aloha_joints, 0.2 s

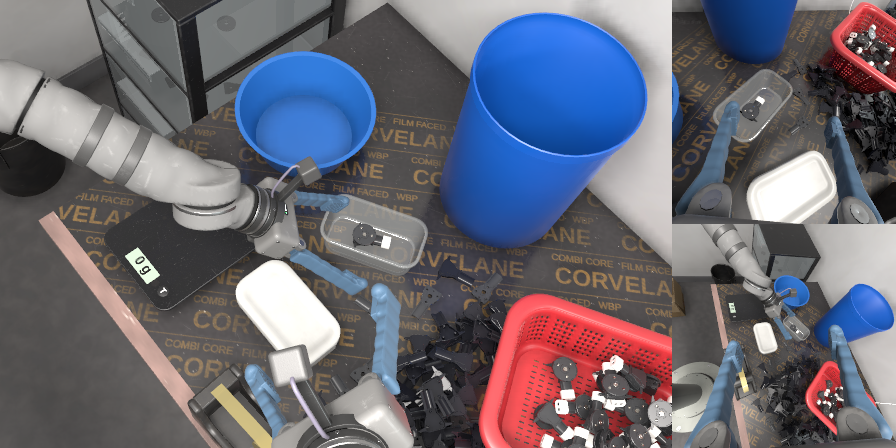R joints 79 50 -41 140 -127 100 -24, 423 -91 461, 52 56 -64, 85 -31 42, 124. L joints 87 35 -115 97 -146 26 56, 649 41 123, 54 -52 -66, -62 -77 10, 124. Camera 235 -207 1145, 37 25 -89, 66 -75 7
[1.523, 0.602, -2.012, 1.689, -2.547, 0.448, 0.982, 1.00, 1.372, 0.878, -0.710, 2.452, -2.218, 1.754, -0.420, 1.00]

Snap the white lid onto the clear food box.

[1.596, 0.604, -2.184, 1.664, -2.366, 0.111, 0.882, 1.00, 1.373, 0.878, -0.710, 2.452, -2.218, 1.755, -0.420, 1.00]
